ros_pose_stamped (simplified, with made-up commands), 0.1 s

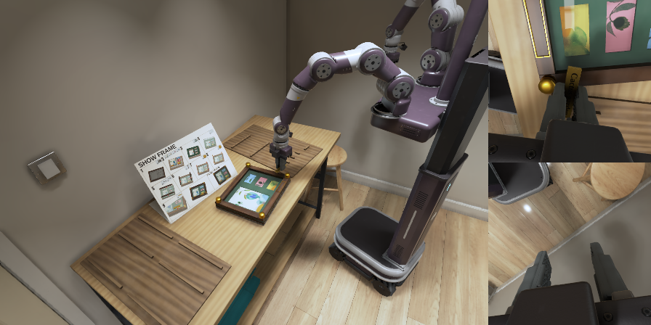R 314 -267 317, 1 0 -100, 98 -18 1, 50. L 344 515 97, 1 0 -100, 100 9 1, 14. Base. Camera -347 1212 870, 65 -46 -60, -63 -77 -9
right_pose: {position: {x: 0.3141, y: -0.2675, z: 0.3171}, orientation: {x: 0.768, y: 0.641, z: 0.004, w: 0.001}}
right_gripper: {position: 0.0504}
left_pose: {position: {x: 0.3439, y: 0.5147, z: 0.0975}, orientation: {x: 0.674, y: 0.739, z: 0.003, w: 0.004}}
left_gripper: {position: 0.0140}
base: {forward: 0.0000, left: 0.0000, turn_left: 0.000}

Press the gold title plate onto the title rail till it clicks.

right_pose: {position: {x: 0.3142, y: -0.2675, z: 0.3171}, orientation: {x: 0.768, y: 0.641, z: 0.003, w: 0.002}}
left_pose: {position: {x: 0.3115, y: 0.5505, z: 0.0967}, orientation: {x: 0.619, y: 0.785, z: 0.003, w: -0.001}}
left_gripper: {position: 0.0078}
base: {forward: 0.0000, left: 0.0001, turn_left: 0.000}
